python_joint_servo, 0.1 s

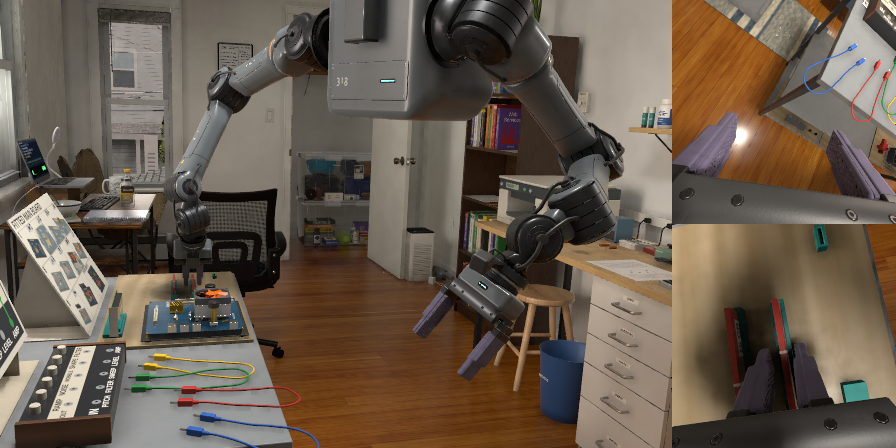R joints 14 76 -74 88 -45 -36 31, 163 -615 46, -18 -42 -89, -92 39 0, 24. L joints -54 3 38 129 -62 -23 -137, 192 331 171, 53 -28 -80, -8 -96 28, 94. Torso joints 612. Camera 858 932 517, -60 -78 -18, -80 60 3
right.servo_j([0.252, 1.330, -1.290, 1.539, -0.783, -0.624, 0.546])
right.gripper.move(0.024)
left.servo_j([-0.934, 0.060, 0.669, 2.246, -1.081, -0.397, -2.395])
left.gripper.move(0.094)
torso.move(0.612)

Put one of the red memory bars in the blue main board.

right.servo_j([0.252, 1.330, -1.290, 1.538, -0.781, -0.624, 0.545])
right.gripper.move(0.000)
